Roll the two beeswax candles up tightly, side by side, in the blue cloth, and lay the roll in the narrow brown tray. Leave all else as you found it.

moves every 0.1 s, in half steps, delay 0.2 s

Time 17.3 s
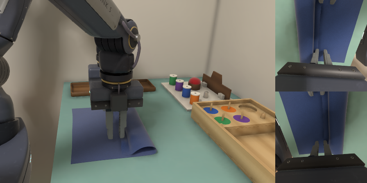C522 R490577366500600500597500523016e462476306 L482577401500600500403500477016e424477435

R426496482 L426496482
R413494481 L412494480
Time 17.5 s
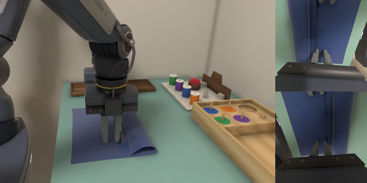C522 R486579365500600500597500523016e461475307 L478579401500600500403500477016e423477435

R429502484 L428502483
R456512489 L454512488
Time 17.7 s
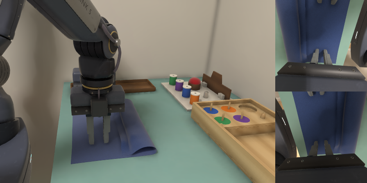C522 R478579363500600500597500523022e458474305 L470579399500600500403500477019e419475434

R480510494 L480512494
hold
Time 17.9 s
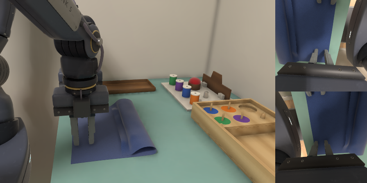C522 R471579362500600500597499523022e454472303 L463579397500600500403500477022e413473433

hold
hold
